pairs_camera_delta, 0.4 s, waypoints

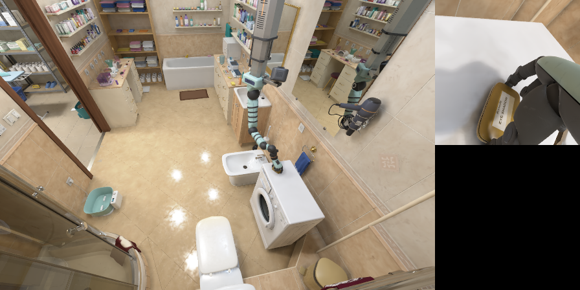R 570 239 1623, -2 70 72, 60 58 -55, 54, tips 16 -1 124, 25 93 126, 5 45 63, -12 43 56, -28 40 51. Base. Camera 1356, 2 -69 -72

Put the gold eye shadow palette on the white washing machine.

position x=+0 y=+1 z=+1 rotation rx=-0.2 ry=+0.0 rz=+0.0 grip=-15 thumb thumb_x=+2 thumb_y=+17 thumb_z=+0 index index_x=-2 index_y=-16 index_z=+0 middle middle_x=+0 middle_y=+0 middle_z=+0 ring ring_x=+0 ring_y=+0 ring_z=+0 little little_x=+0 little_y=+0 little_z=+0 | base forward=+0 left=+0 turn_left=+0.0
